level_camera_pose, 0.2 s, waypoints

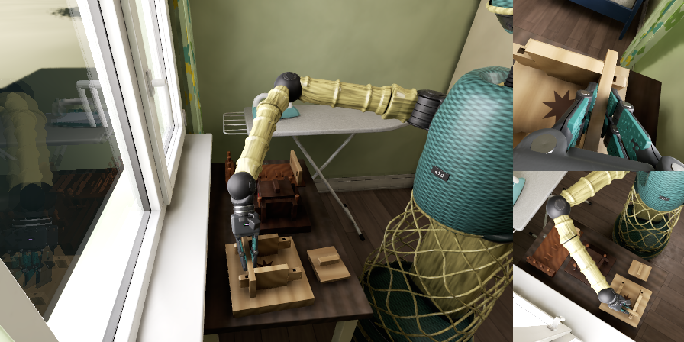R -18 719 590, 10 82 -56, -98 0 -17, 16. Camera 1557, 0 55 83, 100 -1 0
R495680397510582444402500483016

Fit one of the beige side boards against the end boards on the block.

R496680398510583444402500483045
